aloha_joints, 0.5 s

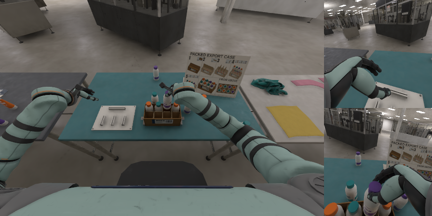R joints 39 23 -42 115 44 -110 136, 484 -32 227, 28 49 -82, 87 -50 0, 25, tips 13 20 104, 20 56 106, 5 58 105. L joints 4 58 0 126 59 -84 111, 447 350 242, 39 -43 -82, -74 -67 0, 44, tips 13 -11 105, 20 -67 105, 5 -68 105. Torso joints 407. Base. Head 0 53. Camera 71 2 650, 59 0 -81, 0 -100 0
[0.068, 1.005, 0.000, 2.196, 1.038, -1.466, 1.937, 0.54, 0.013, -0.011, 0.105, 0.020, -0.067, 0.105, 0.005, -0.068, 0.105, 0.688, 0.408, -0.728, 2.001, 0.766, -1.917, 2.368, 0.31, 0.013, 0.020, 0.104, 0.020, 0.056, 0.106, 0.005, 0.058, 0.105, 0.407, 0.000, 0.000, 0.000, 0.001, 0.926]

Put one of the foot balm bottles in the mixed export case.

[0.068, 1.005, 0.000, 2.196, 1.038, -1.466, 1.937, 0.55, 0.013, -0.011, 0.105, 0.020, -0.067, 0.105, 0.005, -0.068, 0.105, 0.676, 0.409, -0.748, 1.981, 0.733, -1.882, 2.358, 0.13, 0.014, 0.033, 0.101, 0.019, 0.049, 0.104, 0.005, 0.051, 0.103, 0.407, 0.000, 0.000, 0.000, 0.001, 0.926]
